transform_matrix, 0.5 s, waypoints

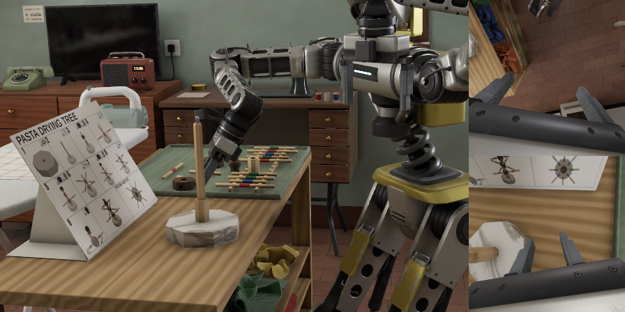R 468 -150 890, 54 -14 -83, -31 -95 -4, 44. L 300 345 1135, 0 0 -100, -42 91 0, 110. Base. Camera 1076 1549 1391, -37 -90 -24, -92 39 -4
right matrix: 0.783 -0.311 0.539 0.468 -0.282 -0.949 -0.138 -0.150 0.555 -0.044 -0.831 0.890; gripper: 0.044
left matrix: -0.906 -0.423 0.000 0.300 -0.423 0.906 -0.004 0.345 0.001 -0.004 -1.000 1.135; gripper: 0.110
base: 0.000 0.000 0.000

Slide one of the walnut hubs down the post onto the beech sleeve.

right matrix: 0.554 -0.760 0.341 0.452 -0.607 -0.649 -0.459 -0.250 0.570 0.047 -0.820 0.887; gripper: 0.080
